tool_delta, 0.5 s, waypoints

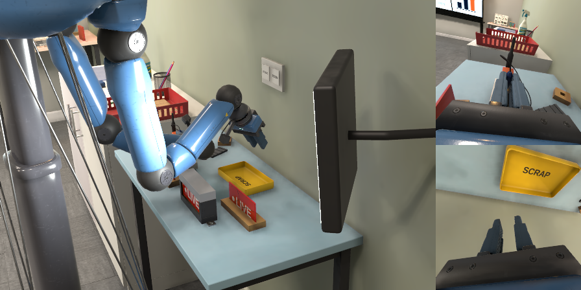R 97 649 1569, 40 82 41, -77 5 64, 25. L -171 708 1821, -40 13 91, 92 0 40, 11. Base. Camera 824, -2 38 92, 100 5 0

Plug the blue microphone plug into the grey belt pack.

R500500500 L478500503500500500490 B500500500
